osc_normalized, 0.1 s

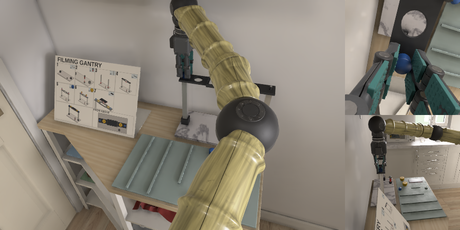R 910 150 280, 0 0 -100, -97 -25 0, 20. Camera 232 -277 765, 61 44 -66, 56 -83 -5

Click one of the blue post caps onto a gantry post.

[0.003, -0.004, -0.016, 0.000, 0.000, 0.000, 1.00]
